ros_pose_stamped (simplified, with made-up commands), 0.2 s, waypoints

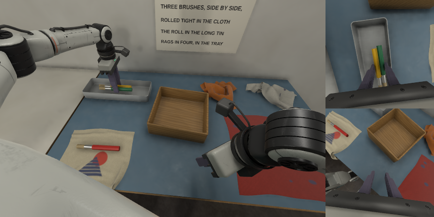R 353 -9 121, 21 27 -94, 78 -62 0, 39. L 560 482 52, 0 0 -100, -93 -36 0, 34. Base. Head 25 48. Camera 141 34 525, 61 28 -74, 42 -91 0
right_pose: {position: {x: 0.3530, y: -0.0089, z: 0.1212}, orientation: {x: -0.886, y: -0.429, z: -0.156, w: 0.076}}
right_gripper: {position: 0.0387}
left_pose: {position: {x: 0.5597, y: 0.4819, z: 0.0523}, orientation: {x: -0.823, y: 0.567, z: 0.000, w: 0.001}}
left_gripper: {position: 0.0343}
base: {forward: 0.0000, left: 0.0000, turn_left: 0.000}
head: {pan: 0.438, tilt: 0.838}

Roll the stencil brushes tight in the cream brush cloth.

right_pose: {position: {x: 0.3530, y: -0.0091, z: 0.1212}, orientation: {x: -0.886, y: -0.429, z: -0.156, w: 0.075}}
left_pose: {position: {x: 0.5525, y: 0.4785, z: 0.0633}, orientation: {x: -0.824, y: 0.567, z: 0.000, w: 0.000}}
left_gripper: {position: 0.0319}
head: {pan: 0.441, tilt: 0.837}
